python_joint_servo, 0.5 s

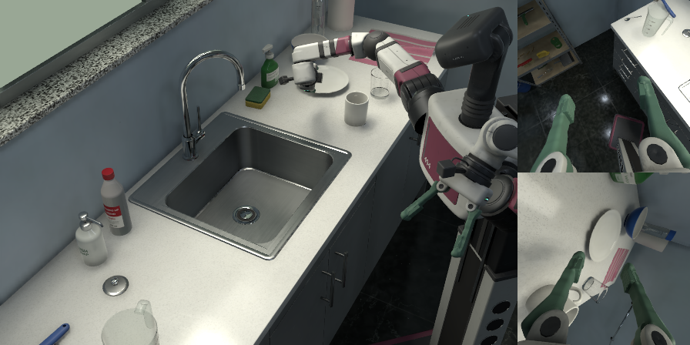R joints -17 89 73 -140 85 16, 187 -730 1044, -38 -72 -58, -27 -51 82, 60. L joints 44 135 127 -64 79 67, 300 297 1342, 61 23 -76, 45 -89 9, 100. Torso joints 839. Camera 780 992 2163, -17 -75 -64, -97 25 -3
right.servo_j([-0.292, 1.557, 1.273, -2.443, 1.485, 0.272])
right.gripper.move(0.060)
left.servo_j([0.768, 2.352, 2.218, -1.110, 1.377, 1.177])
left.gripper.move(0.100)
torso.move(0.839)

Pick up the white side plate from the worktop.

right.servo_j([-0.364, 1.490, 1.196, -2.656, 1.358, 0.284])
right.gripper.move(0.016)
left.servo_j([0.768, 2.349, 2.217, -1.112, 1.378, 1.177])
